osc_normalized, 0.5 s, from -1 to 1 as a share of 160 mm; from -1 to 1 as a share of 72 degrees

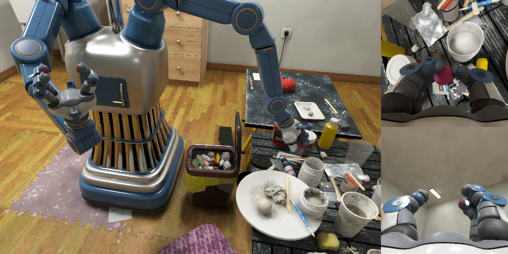R 528 122 537, 19 13 97, 58 -82 0, 52, tips 0 -38 116, 15 36 117, -15 37 117. L 140 769 124, 5 61 -79, 91 -35 -21, 16, tips 0 21 115, 15 -9 112, -15 -25 118. Camera 984 480 777, -80 -14 -59, -18 98 1

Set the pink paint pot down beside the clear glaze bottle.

[0.000, 0.000, 0.000, 0.000, 0.000, 0.000, 0.08, 0.000, 0.000, 0.000, 0.000, 0.000, 0.000, 0.000, 0.000, 0.000, 0.009, 0.063, -0.221, 0.000, 0.000, 0.000, 0.97, 0.000, -0.013, -0.003, 0.000, 0.008, -0.003, 0.000, 0.008, -0.004]
